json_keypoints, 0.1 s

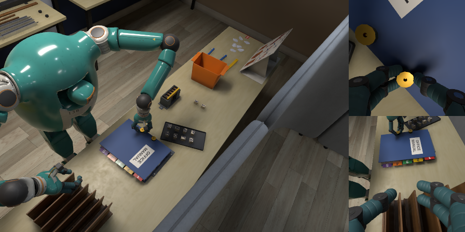R 399 -257 270, 0 68 -73, 100 -5 -4, 29, tips 0 -24 145, 12 23 146, -12 23 146. L 365 184 54, 1 0 -100, -66 -75 0, 15, tips 0 17 145, 12 -15 146, -12 -17 147. Base. Camera 811 -409 1152, -26 56 -78, 80 58 15
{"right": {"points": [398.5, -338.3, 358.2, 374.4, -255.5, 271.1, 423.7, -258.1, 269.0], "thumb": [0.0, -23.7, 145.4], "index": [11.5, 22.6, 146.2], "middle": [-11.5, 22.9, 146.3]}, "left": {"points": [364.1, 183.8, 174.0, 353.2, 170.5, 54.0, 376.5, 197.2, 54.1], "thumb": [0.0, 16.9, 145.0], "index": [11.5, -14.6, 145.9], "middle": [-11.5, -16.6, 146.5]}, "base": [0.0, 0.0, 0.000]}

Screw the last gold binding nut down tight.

{"right": {"points": [398.3, -338.1, 358.0, 374.3, -255.4, 270.8, 423.4, -258.0, 268.8], "thumb": [0.0, -23.6, 145.3], "index": [11.5, 22.7, 146.2], "middle": [-11.5, 23.1, 146.1]}, "left": {"points": [363.0, 186.0, 174.0, 354.1, 182.5, 54.0, 373.1, 188.9, 54.1], "thumb": [0.0, -2.1, 136.0], "index": [11.5, -2.6, 140.9], "middle": [-11.5, -0.6, 139.5]}, "base": [0.0, 0.1, 0.000]}
